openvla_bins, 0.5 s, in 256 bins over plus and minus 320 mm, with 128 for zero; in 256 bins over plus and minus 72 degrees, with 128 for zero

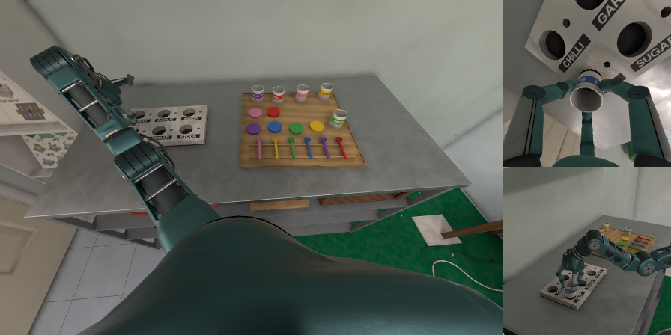R -457 -166 593, -12 47 87, 28 86 -43, 45, tips 0 -30 152, 26 15 152, -27 16 152. Base. Camera 496, 0 -54 -84

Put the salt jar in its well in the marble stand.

128 129 131 128 128 128 51 128 128 128 128 128 128 128 128 128 128 128 128
